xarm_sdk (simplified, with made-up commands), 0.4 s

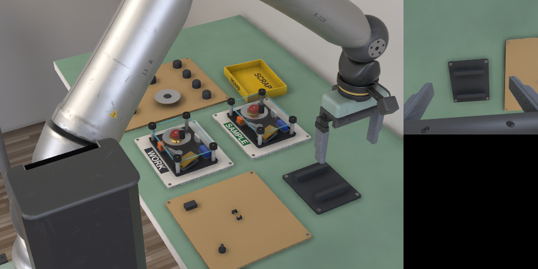R 71 -548 958, 0 0 -100, 0 100 0, 110. Base. Camera -596 94 1657, 71 -36 -60, -46 -89 -2
arm.set_servo_cartesian([71.1, -547.9, 957.8, -179.9, 0.0, -180.0])
arm.set_gripper_position(850)
base.move(0.0, 0.0, 0.0)

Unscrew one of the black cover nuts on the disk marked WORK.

arm.set_servo_cartesian([71.7, -548.0, 958.1, -179.9, 0.0, -180.0])
base.move(60.5, 0.1, 0.0)
